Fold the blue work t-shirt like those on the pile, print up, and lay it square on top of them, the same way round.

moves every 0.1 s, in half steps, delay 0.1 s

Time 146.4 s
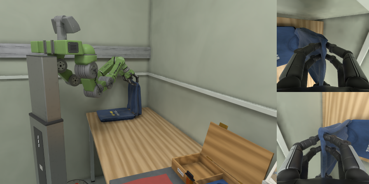C511 R494564689555580522425560470002t518489645i518507644m482509645r482491644e436550610 L477565731555580523574440530003t519511645i518492643m482492644r482511645e393550668

R453524480499502506500 L454524481496502505500
R453528480498502507500 L453528480498500507500
R453532480498500507500 L453532480498500507500
R453534480498500507500 L453536480498500507500
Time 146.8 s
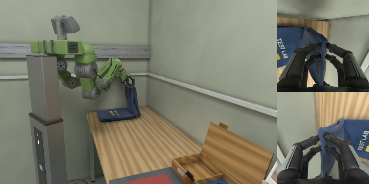C511 R484570685553582521423557470002t518489645i518507644m482510645r482491644e432554606 L468570727553582521576443530003t519511645i518492643m482492644r482511645e388556665

R453540480496500508500 L453540480497500510500
R452544478496500508500 L452544478497500510500
R452550478495500511500 L450550479495502511500
R449554478495502511500e483518477 L447554479495502511500
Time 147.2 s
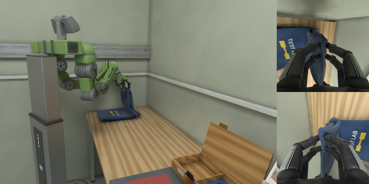C511 R475578681548585520421552468002t518489645i518507644m482510645r482491644e428559601 L458578723548585520579448532003t519511645i518492644m482492644r482510645e382563661

R447556479495502511500 L447556479495500511500
R450554479495500511500 L450556479495500511500
R467538485 L469536485
Rm500469481 L488512494
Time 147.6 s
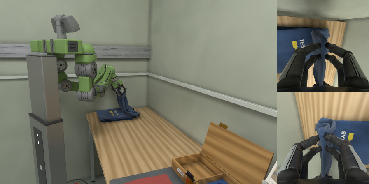C511 R464590677542589517417545467001t518489645i518507644m482510645r482491644e425564596 L447590719543589517583454533003t519511645i518492644m482492644r482510645e376570657

L499500498500500503500
hold
hold
hold
